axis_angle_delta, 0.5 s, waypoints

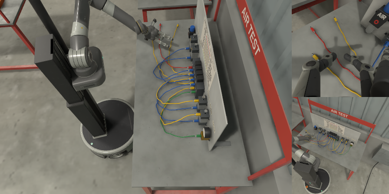R 616 330 99, 59 30 -75, 52 -85 7, 21, tips 0 -23 176, 30 125 157, 0 21 178, -30 123 158. Base. Camera 343 -923 1368, 3 50 -87, 97 -21 -8

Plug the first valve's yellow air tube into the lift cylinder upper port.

position: 8.0 8.5 -1.0; rotation: 0.17 0.19 0.97 11.8; gripper: 2.1; thumb: 0.0 0.0 0.0; index: 0.0 0.0 0.0; middle: 0.0 0.0 0.0; ring: 0.0 0.2 -0.1
base: 0.0 0.0 0.0
